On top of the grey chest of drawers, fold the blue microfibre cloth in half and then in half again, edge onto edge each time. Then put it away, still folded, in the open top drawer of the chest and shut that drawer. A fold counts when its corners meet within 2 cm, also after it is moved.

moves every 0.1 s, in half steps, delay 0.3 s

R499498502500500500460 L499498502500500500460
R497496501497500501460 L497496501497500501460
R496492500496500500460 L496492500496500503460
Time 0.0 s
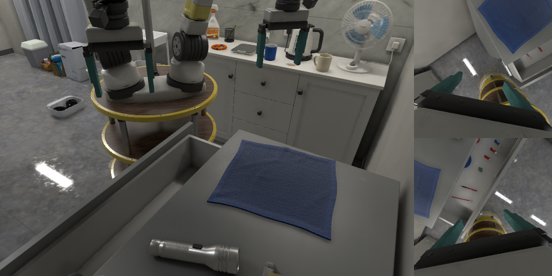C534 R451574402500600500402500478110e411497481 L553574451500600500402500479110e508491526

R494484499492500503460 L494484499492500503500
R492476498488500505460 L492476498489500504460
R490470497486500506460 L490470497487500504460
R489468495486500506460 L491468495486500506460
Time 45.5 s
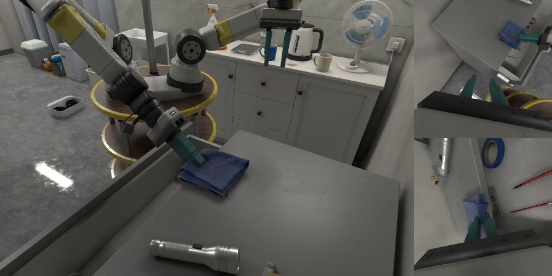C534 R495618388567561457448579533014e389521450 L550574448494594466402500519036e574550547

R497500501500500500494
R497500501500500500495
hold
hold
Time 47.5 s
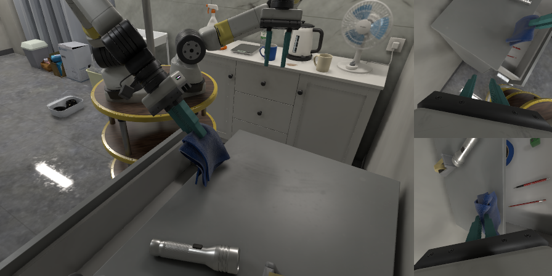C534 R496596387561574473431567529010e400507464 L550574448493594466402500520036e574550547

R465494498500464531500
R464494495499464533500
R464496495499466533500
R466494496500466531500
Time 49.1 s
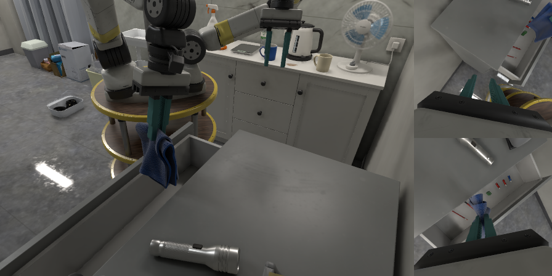C534 R470592379481596479423472443010e424514458 L550574448493594466402500520036e574550547

R478506486477474528500
R480506487477476527500
R484504492483482520500
R489502495489488512500
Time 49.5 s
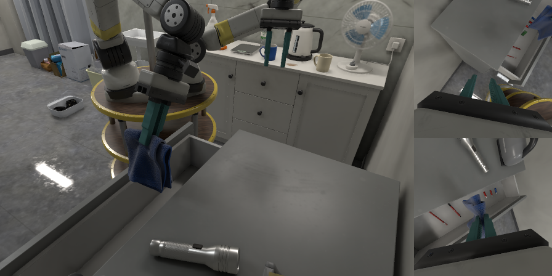C534 R466593376469586460441449437010e426510463 L550574448493594466402500520036e574550547

R492500498495492506500
hold
hold
hold
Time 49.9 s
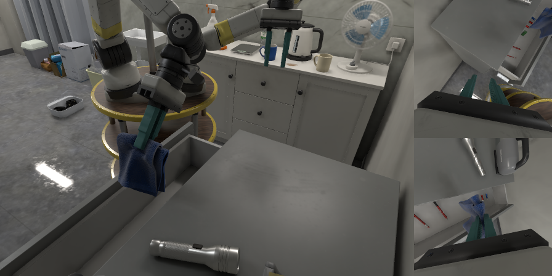C534 R463594373464575444459433438010e428508466 L550574448493594466402500520036e574550547

hold
hold
hold
hold
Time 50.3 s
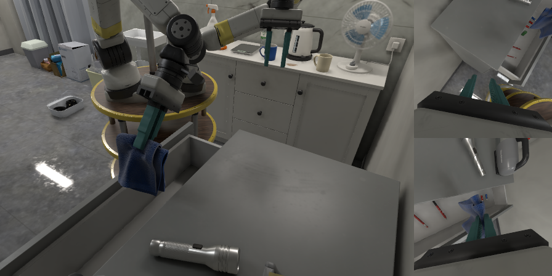C534 R463594373464574444460433437010e428508467 L550574448493594466402500520036e574550547

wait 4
R495512497
R492528494
R488552489
R486570484497500501500
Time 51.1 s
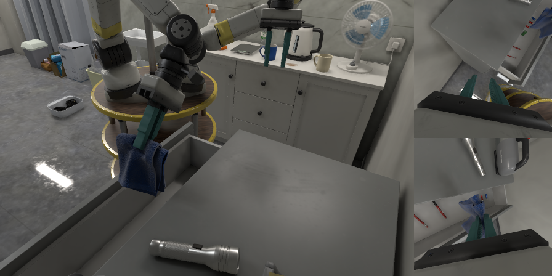C534 R463595373464574444460433437010e428508467 L550574448493594466402500520036e574550547

R485582481
R487584482
R488584483
R492582485
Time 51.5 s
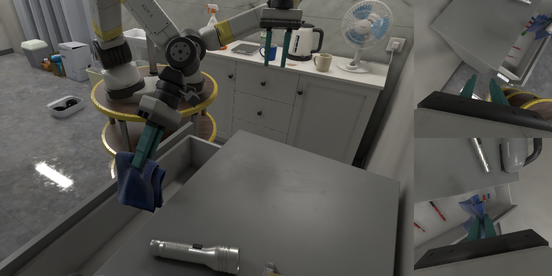C534 R461608370463574444460433438010e430512462 L550574448493594466402500520036e574550547

R498574490e518546464
R505564498
R515550514
R528538530
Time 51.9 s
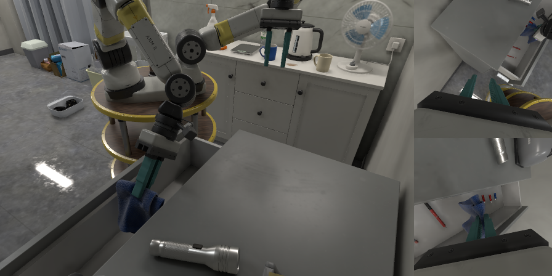C534 R459627366463574444460433438010e434520455 L550574448493594466402500520036e574550547

R533528541
R534522549
R534522549
R532526548
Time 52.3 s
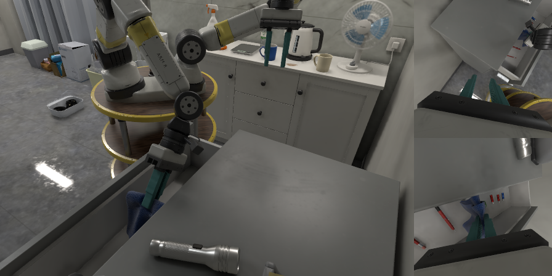C534 R464638370464574443460433438010e439526452 L550574448493594466402500520036e574550547

R529532544
R527534540
R523536539
R521538538
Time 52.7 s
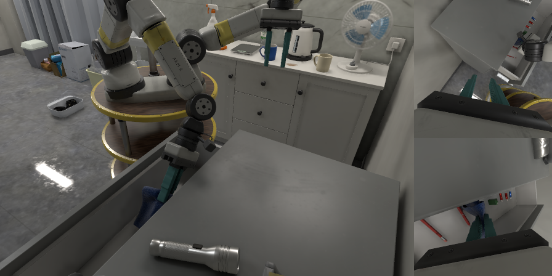C534 R470642379464574443460433438010e446528454 L550574448493594466402500520036e574550547

R520536535
R518534531
R517532529
R514528525
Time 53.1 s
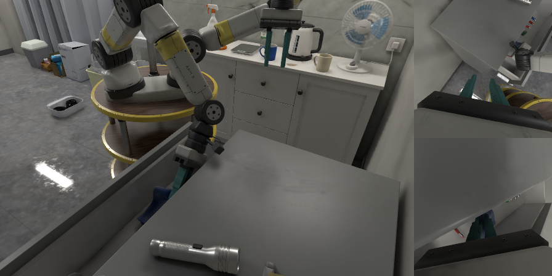C534 R477652389464574443460433438010e453532455 L550574448493594466402500520036e574550547

R509518518
R503510513
R501504507
hold
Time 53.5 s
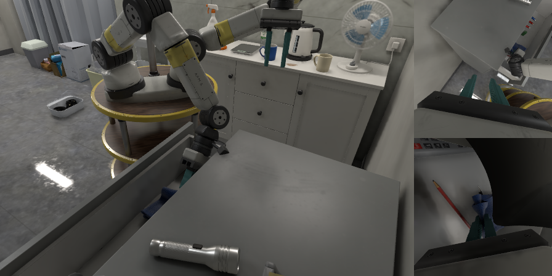C534 R481659394464574443460433438010e459536456 L550574448493594466402500520036e574550547

hold
hold
R496496500500500500515
R496494498500500500522
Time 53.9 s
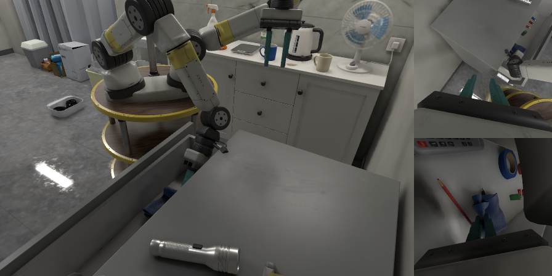C534 R481660395464574443460433438010e460537456 L550574448493594466402500520036e574550547

R496492498
R497490501
R498490504
R501486507
R506480514
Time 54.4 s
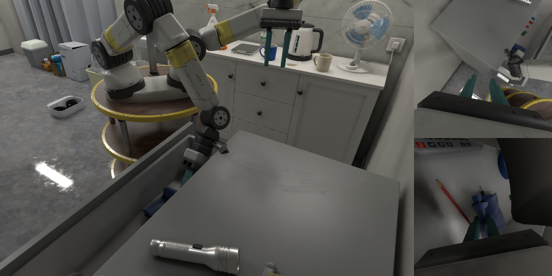C534 R481659395464574444460433438028e459537456 L550574448493594466402500520036e574550547

R510472521
R511460522e491480509
R510448521
R503432517501500498500
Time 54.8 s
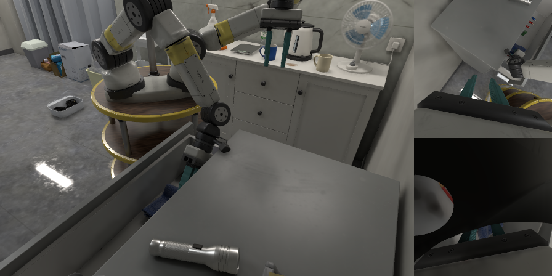C534 R482656396464574443460433438032e459535457 L550574448493594466402500520036e574550547

R496416512502498496500
R486406506504496488500
R473406504508496479500
R459414506510494471500
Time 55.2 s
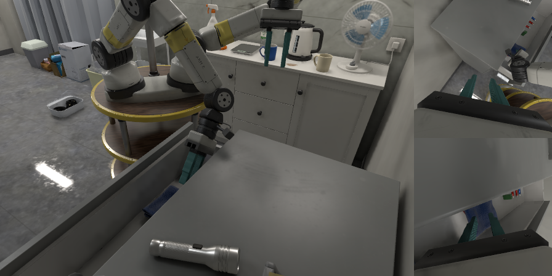C534 R484645400464574443460433438032e455527461 L550574448493594466402500520036e574550547

R446426509511492465500
R429448511513490462500
R416468511514490460500
R410482515515488458500
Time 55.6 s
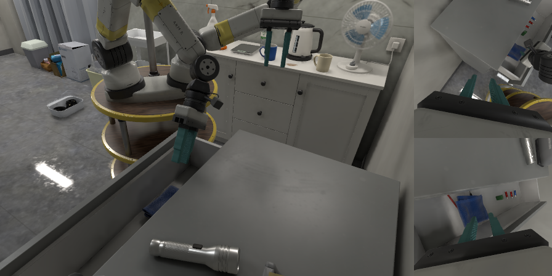C534 R479625402477581446453442433032e436510468 L550574448493594466402500520036e574550547

R411490516515488458500
R429500511513492466500
R449508503507494477500e438504502
R459512502505496480500e443510493
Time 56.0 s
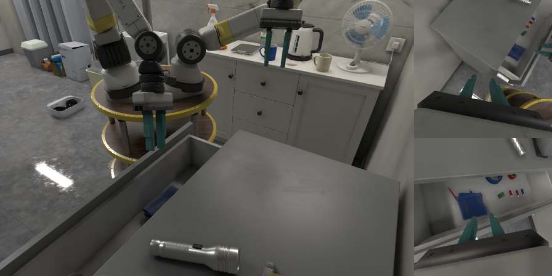C534 R462617404507589454445465424032e409497479 L550574448493594466402500520036e574550547

R460512504507496481500e429520486
R455526504508494479500e406536473 L496498503
R453548501508492475500e381560455
R462562496506494476500e391574445
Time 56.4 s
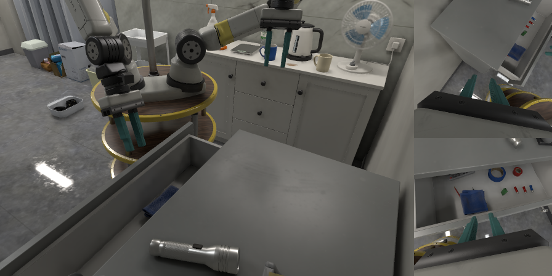C534 R450618405528588461443482420032e392497483 L550574448493594466402500520036e574550547

R479568494504496484500e428570443
R493560496503498490500e463554450
R497544496
R496524498501500498500
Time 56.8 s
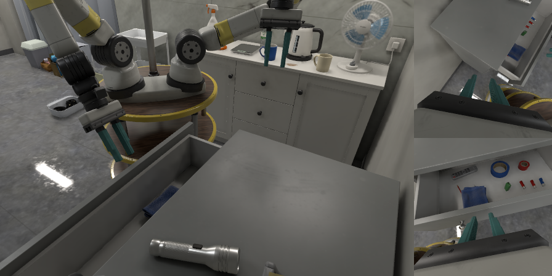C534 R441627405544584467445496417032e370508474 L549574448493594466402500520036e574550547

hold
hold
hold
R499500502
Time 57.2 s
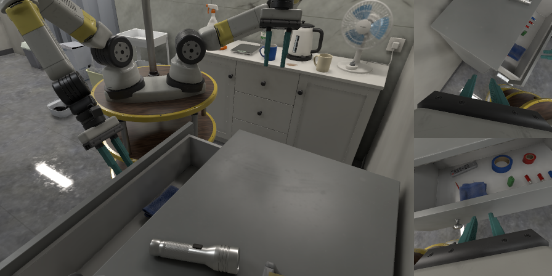C534 R440637404548582469446500416032e365516467 L549574448493594466402500520036e574550547

hold
hold
R499500502
hold
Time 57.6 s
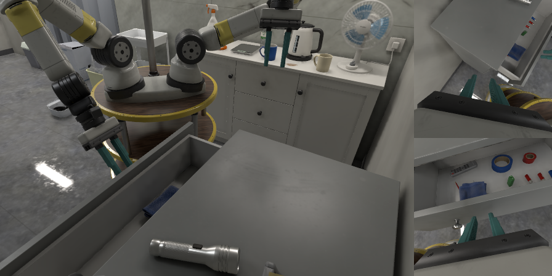C534 R440638404548582469446500416032e365516466 L549574448493594466402500520036e574550547

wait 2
R503498499
R509498496
R516500490
R522500487
R532498481
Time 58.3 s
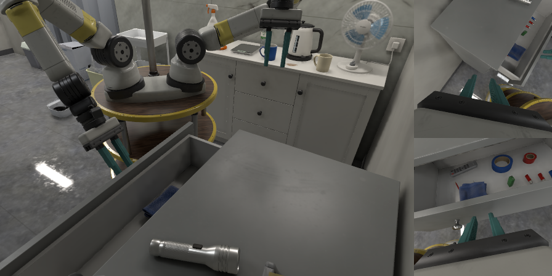C534 R441638404548582469446500416032e366516466 L549574448493594466402500520036e574550547

R543498473
R563498460
R577498449
R583498448
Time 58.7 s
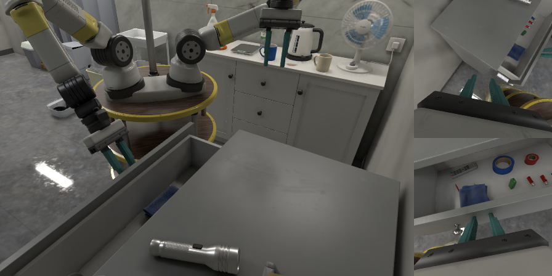C534 R446638400548583470446501416032e370517463 L549574448493594466402500520036e574550547

R583496448
R580496449
R579496450
R573496454
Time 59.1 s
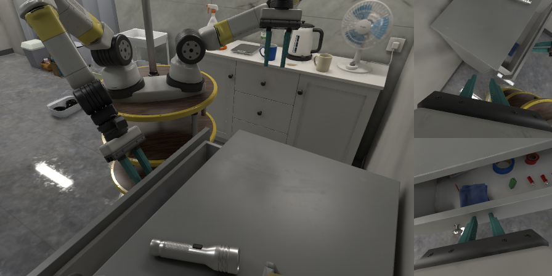C534 R459638392548583470446501416032e382519455 L549574448493594466402500519036e574550547

R566496459
R556496465
R547496470
R537496476
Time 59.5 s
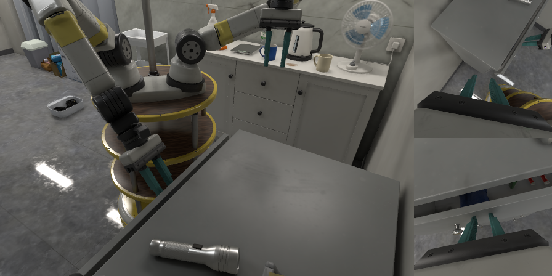C534 R476638381547583470446501416032e395523448 L549574448493594466402500519036e574550547

R530496481
R523496485
R520496488
R513496493
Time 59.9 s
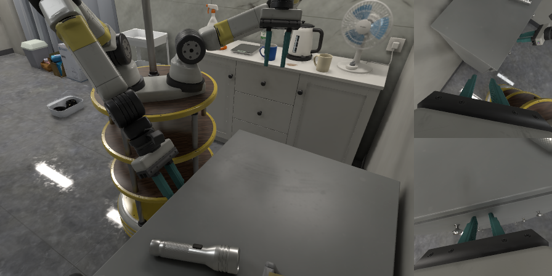C534 R484638376547583470446501416032e402526445 L549574448493594466402500519036e574550547

R507496495
R506496496
hold
hold
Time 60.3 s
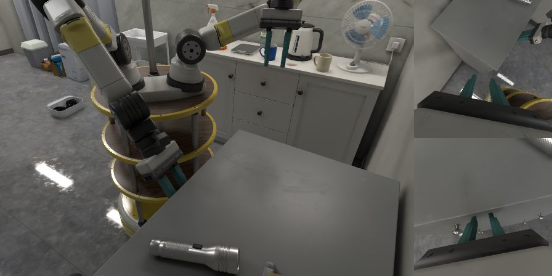C534 R486638374548583470446500416032e405527444 L549574448493594466402500520036e574550547

R496494503
R486490511
R462482526
R443470536
R434460541
R437456540
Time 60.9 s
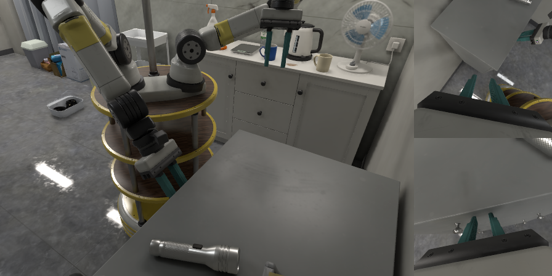C534 R485637376548582469446500416032e404526445 L550574448493594466402500520036e574550547

R451464531
R467476521
R483488512
hold
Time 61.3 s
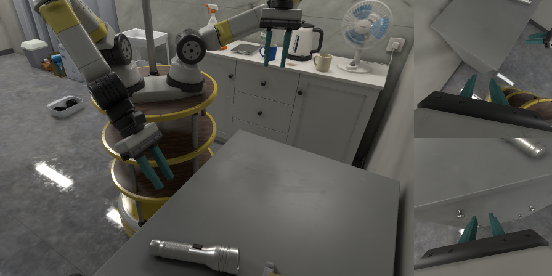C534 R471629384548582469446500416032e392518453 L549574448493594466402500520036e574550547

hold
hold
hold
hold
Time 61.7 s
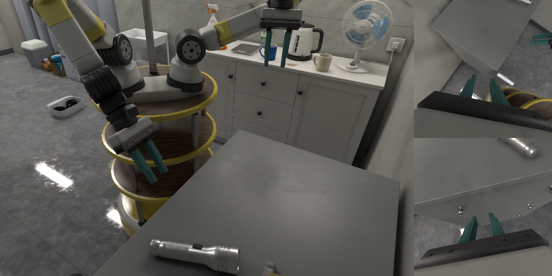C534 R469627386548582469446500416032e388515457 L550574448493594466402500520036e574550547

hold
hold
hold
hold
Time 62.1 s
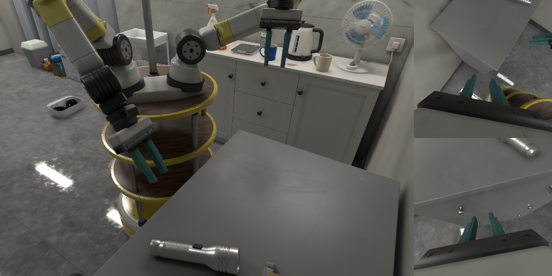C534 R469627386548582469446500416032e388515457 L549574448493594466402500520036e574550547

hold
hold
hold
hold
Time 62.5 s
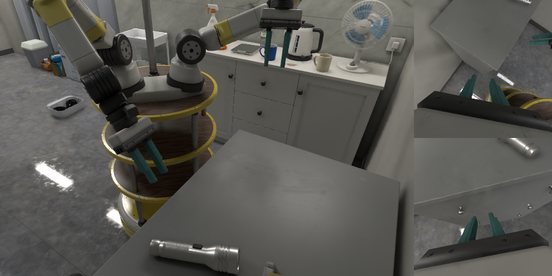C534 R469627386548582469446500416032e388515457 L549574448493594466402500520036e574550547

done
